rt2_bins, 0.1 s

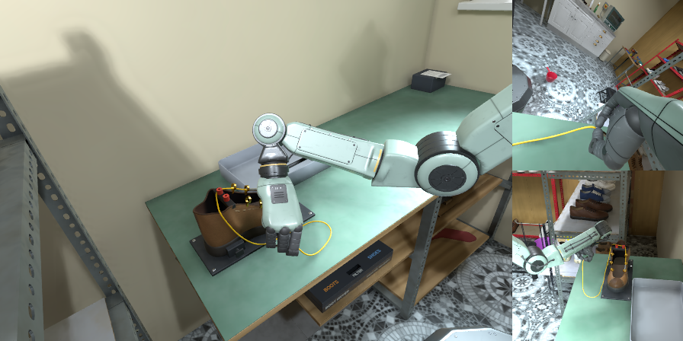R 595 213 93, 8 6 -99, -58 81 1, 0, tips 22 45 128, 25 66 130, 8 53 78, -13 50 69. Base. Camera 352 628 622, 48 -68 -55, -85 -50 -13

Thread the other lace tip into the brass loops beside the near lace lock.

0 130 129 141 133 125 114 255 128 128 128 128 128 128 128 128 128 128 128 128 128 128 128
